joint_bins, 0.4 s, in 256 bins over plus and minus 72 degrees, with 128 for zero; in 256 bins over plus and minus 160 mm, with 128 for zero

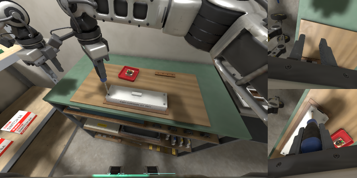R joints 100 -9 -87 70 -81 94 133, 404 125 204, 0 0 -100, 80 60 0, 29. L joints 113 63 -112 98 -80 87 112, 444 335 170, 0 0 -100, 98 -20 0, 32. Torso joints 462. Base. Head 0 50. Camera 116 0 450, 64 0 -77, 0 -100 0

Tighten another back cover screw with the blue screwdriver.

128 128 130 127 127 130 88 0 128 128 128 128 128 128 128 74 128 128 128 128 128 128
